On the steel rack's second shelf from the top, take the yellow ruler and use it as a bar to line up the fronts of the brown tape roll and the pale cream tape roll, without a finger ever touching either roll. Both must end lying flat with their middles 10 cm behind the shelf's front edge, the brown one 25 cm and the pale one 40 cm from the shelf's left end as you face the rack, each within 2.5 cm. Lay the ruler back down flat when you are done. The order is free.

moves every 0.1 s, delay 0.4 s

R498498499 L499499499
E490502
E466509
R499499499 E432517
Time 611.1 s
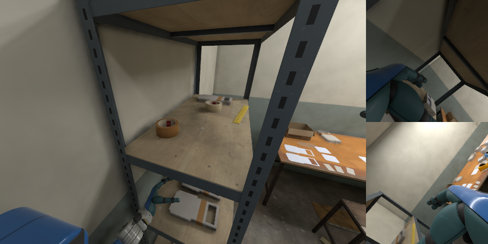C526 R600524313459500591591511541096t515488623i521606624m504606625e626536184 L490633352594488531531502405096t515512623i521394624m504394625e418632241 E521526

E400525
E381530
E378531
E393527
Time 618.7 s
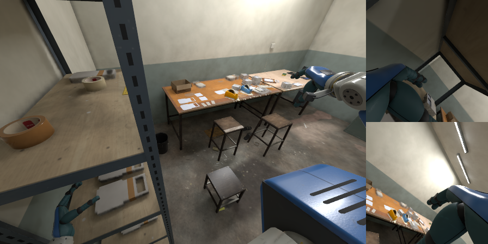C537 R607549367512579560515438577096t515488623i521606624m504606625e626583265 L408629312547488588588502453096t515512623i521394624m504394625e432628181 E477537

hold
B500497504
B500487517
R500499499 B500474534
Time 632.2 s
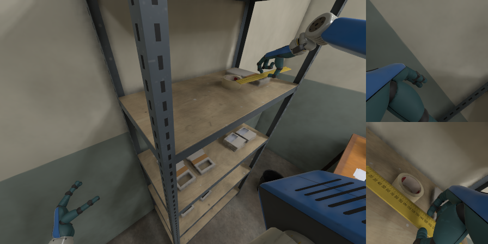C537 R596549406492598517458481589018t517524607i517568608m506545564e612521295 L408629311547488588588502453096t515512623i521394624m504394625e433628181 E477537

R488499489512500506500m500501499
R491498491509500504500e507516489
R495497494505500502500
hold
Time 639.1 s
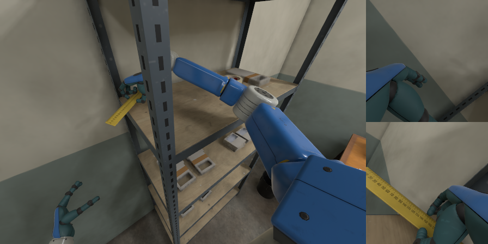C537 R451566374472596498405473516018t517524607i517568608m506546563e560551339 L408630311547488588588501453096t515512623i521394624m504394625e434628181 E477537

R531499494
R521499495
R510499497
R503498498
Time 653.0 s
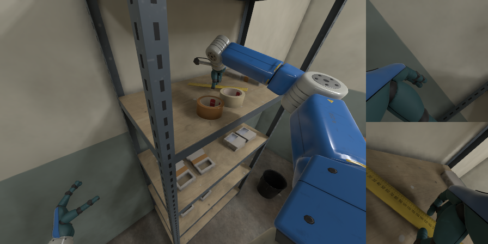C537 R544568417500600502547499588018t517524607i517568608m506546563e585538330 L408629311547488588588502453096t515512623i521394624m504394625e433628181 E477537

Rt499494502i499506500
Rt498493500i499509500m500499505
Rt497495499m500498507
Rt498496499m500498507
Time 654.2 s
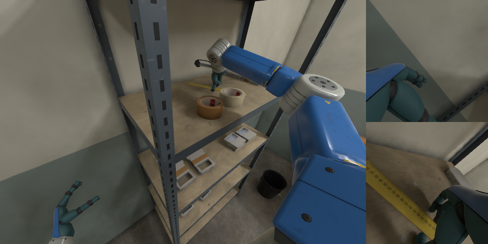C537 R545571417500600500547500588030t516516607i516577607m506544574e585539330 L408629311547488588588502453096t515512623i521394624m504394625e433628181 E477537

R499462498
R499454498e487482503
R499450498e485478502
R501452497501500499500e486479501
R506461495503499498500e497485496
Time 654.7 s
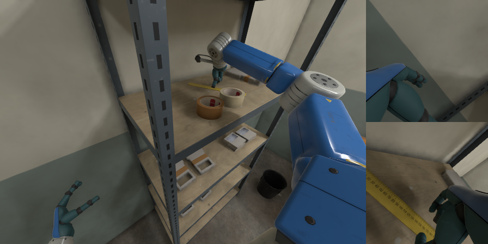C537 R545562417500600500547500588030t516516607i516577607m506544574e583536331 L408629311547488588588502453096t515512623i521394624m504394625e433628181 E477537

R513472492507497497500
R523482489510495496500
R530489486513494496500
R534493484515493495500
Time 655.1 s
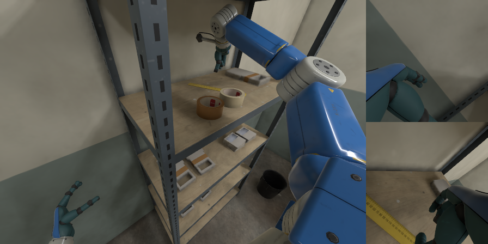C537 R546544417501600502546498589030t516516607i516577607m506544574e579528330 L408629311547488588588502453096t515512623i521394624m504394625e434628181 E477537

R535494484515493495500t499496504i499506507
R534493484515493495500t500492512i499515517
R532493484515493494500t500481517i500527515
R529493484514493494500t497476512
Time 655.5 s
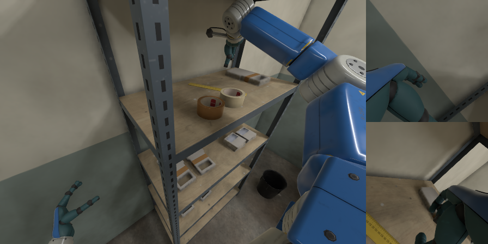C537 R557539413507598520538479590030t516516607i516577607m506544574e595528321 L408629311547488588588502453096t515512623i521394624m504394625e433628181 E477537

R527494485513494495500t500481504
R521495488510495497500
R515496492507497498500t501496499
R507497496
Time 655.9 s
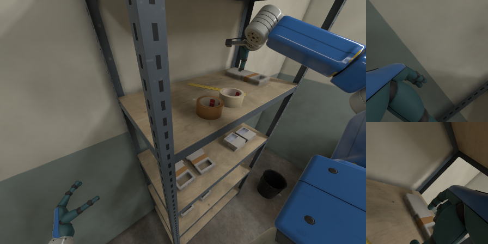C537 R571536408512590541526457586061t516498624i515604624m506544574e610527304 L408629311547488588588502453096t515512623i521394624m504394625e433628181 E477537

R501498498501499499500
hold
R499499499500500500500
R500498497
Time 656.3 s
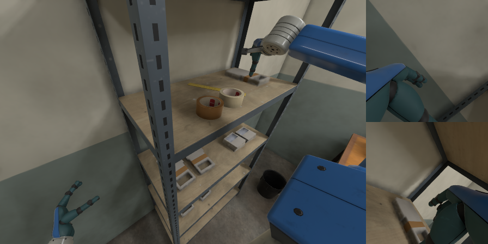C537 R578535405512585552520447582072t516488623i516606624m506544574e616526295 L408629312547488588588502453096t515512623i521394624m504394625e433628181 E477537

R507496490
R515493482
R523491473
R528489467
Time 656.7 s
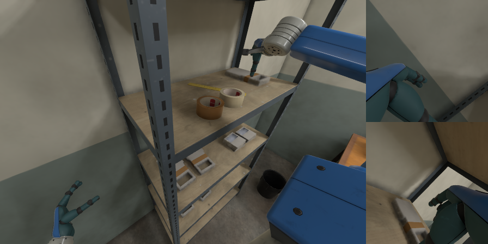C537 R578535405512585552520447582072t515488623i516606624m506544574e616525293 L408629312547488588588502453096t515512623i521394624m504394625e433628181 E477537

R532488463
R532488463e507494454
R530489465e505498458
R527490469
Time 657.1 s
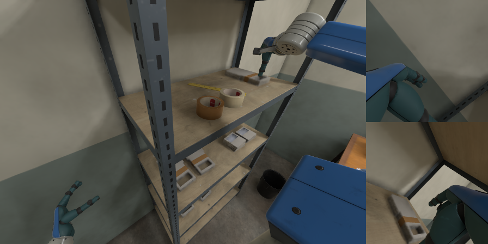C537 R587532396512585552520447582072t515488623i516606624m506544574e620522280 L408629311547488588588502453096t515512623i521394624m504394625e433628181 E477537

R521492476
R514494483
R506496491
R501498496
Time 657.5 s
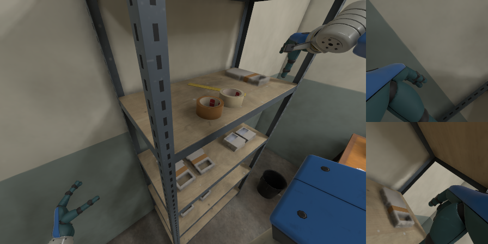C537 R600529382512585552520447582072t515488623i516606624m506544574e622520262 L408629312547488588588502453096t515512623i521394624m504394625e433628182 E477537

hold
hold
hold
hold
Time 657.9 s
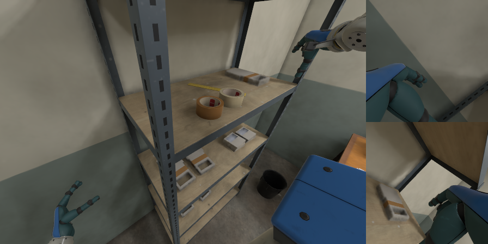C537 R604527378512585552520447582072t515488623i516606624m506544574e622520257 L408629312547488588588502453096t515512623i521394624m504394625e433628182 E477537

hold
hold
hold
hold
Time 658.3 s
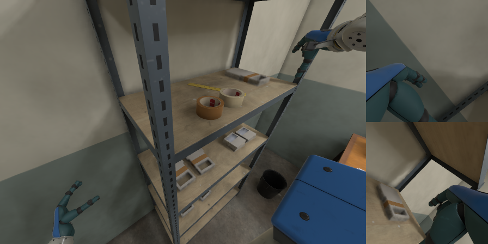C537 R604527378512585552520447582072t515488623i516606624m506544574e622520257 L408629312547488588588502453096t515512623i521394624m504394625e433628181 E477537

hold
hold
hold
hold
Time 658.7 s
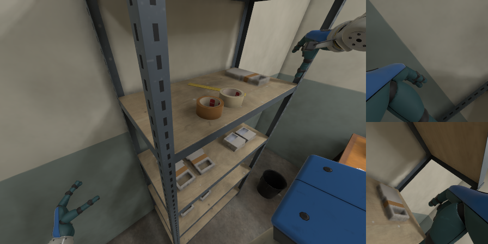C537 R604527378512585552520447582072t515488623i516606624m506544574e622520257 L408629312547488588588502453096t515512623i521394624m504394625e433628181 E477537

hold
hold
hold
hold
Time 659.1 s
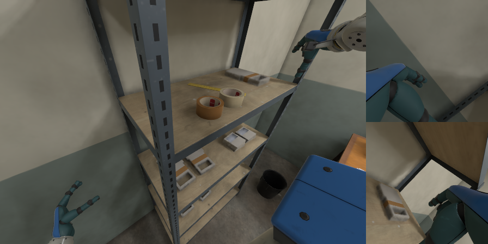C537 R604527378512585552520447582072t515488623i516606624m506544574e622520257 L408629312547488588588502453096t515512623i521394624m504394625e433628181 E477537

done
